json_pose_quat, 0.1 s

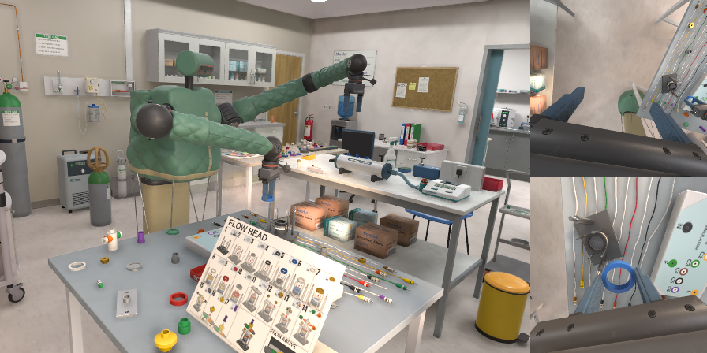R 646 -33 187, -1 0 -100, 30 -95 0, 51. L 743 433 547, 0 0 -100, 0 -100 0, 110. Base. Camera 1641 -1220 642, -63 74 -23, 75 66 5
{"right": {"position": [0.646, -0.033, 0.187], "rotation": [0.002, 0.989, 0.151, -0.003], "gripper": 0.051}, "left": {"position": [0.743, 0.433, 0.547], "rotation": [0.000, 1.000, 0.000, -0.001], "gripper": 0.110}, "base": [0.000, 0.000, 0.000]}

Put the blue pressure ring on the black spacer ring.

{"right": {"position": [0.669, 0.012, 0.186], "rotation": [-0.001, 0.984, 0.179, 0.000], "gripper": 0.046}}
